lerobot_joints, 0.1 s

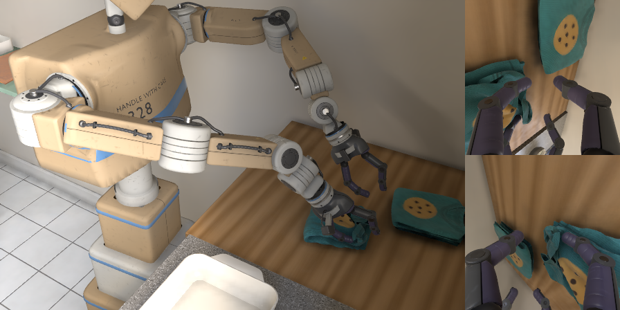R joints 89 -7 -116 45 -35 -8 -40, 644 -10 950, 63 26 -73, -75 -4 -66, 52, tips 0 -34 146, 0 34 147. L joints 99 7 -117 65 -45 -16 -29, 641 115 989, 66 -9 -75, 75 4 66, 29, tips 0 23 146, 0 -23 146. Torso joints 543. Base. Camera 693 -826 1720, -34 74 -58, 91 42 0
{"right_j1.pos": 89.1, "right_j2.pos": -6.8, "right_j3.pos": -116.1, "right_j4.pos": 44.8, "right_j5.pos": -34.5, "right_j6.pos": -8.4, "right_j7.pos": -40.0, "right_grip.pos": 41, "right_thumb_x.pos": 0.0, "right_thumb_y.pos": -33.8, "right_thumb_z.pos": 146.1, "right_index_x.pos": 0.0, "right_index_y.pos": 34.4, "right_index_z.pos": 146.8, "left_j1.pos": 98.9, "left_j2.pos": 6.7, "left_j3.pos": -116.6, "left_j4.pos": 65.2, "left_j5.pos": -44.5, "left_j6.pos": -15.6, "left_j7.pos": -29.4, "left_grip.pos": 23, "left_thumb_x.pos": 0.0, "left_thumb_y.pos": 23.1, "left_thumb_z.pos": 146.4, "left_index_x.pos": 0.0, "left_index_y.pos": -22.6, "left_index_z.pos": 146.4, "t1.pos": 543.2, "forward.pos": 0.0, "left.pos": 0.0, "turn_left.pos": 0.0}

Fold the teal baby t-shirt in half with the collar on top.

{"right_j1.pos": 89.1, "right_j2.pos": -7.4, "right_j3.pos": -116.3, "right_j4.pos": 44.2, "right_j5.pos": -33.5, "right_j6.pos": -9.3, "right_j7.pos": -40.3, "right_grip.pos": 40, "right_thumb_x.pos": 0.0, "right_thumb_y.pos": -33.9, "right_thumb_z.pos": 146.1, "right_index_x.pos": 0.0, "right_index_y.pos": 33.5, "right_index_z.pos": 146.9, "left_j1.pos": 98.9, "left_j2.pos": 6.7, "left_j3.pos": -116.6, "left_j4.pos": 65.2, "left_j5.pos": -44.5, "left_j6.pos": -15.6, "left_j7.pos": -29.4, "left_grip.pos": 23, "left_thumb_x.pos": 0.0, "left_thumb_y.pos": 22.9, "left_thumb_z.pos": 146.3, "left_index_x.pos": 0.0, "left_index_y.pos": -22.3, "left_index_z.pos": 146.2, "t1.pos": 543.2, "forward.pos": 0.0, "left.pos": 0.0, "turn_left.pos": 0.0}
